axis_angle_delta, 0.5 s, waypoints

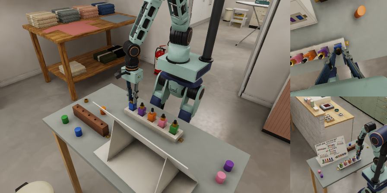R 401 -36 98, 1 1 -100, 1 -100 0, 24. Base. Camera 994 540 701, -63 -52 -58, -65 76 2

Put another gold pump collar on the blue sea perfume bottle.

position: 0.1 0.0 -0.2; rotation: -0.04 -0.97 -0.24 0.4; gripper: 1.3
base: 0.0 0.0 0.0
